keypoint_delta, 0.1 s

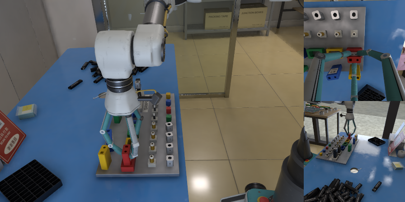R -92 472 493, -2 100 1, -55 0 -84, 22, tips 0 -17 199, 14 7 198, -18 10 200. Base. Camera 538, -3 54 84, 100 6 0

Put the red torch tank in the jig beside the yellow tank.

R500500500498500496503500504t500499500i499500500m500500501 B500500500
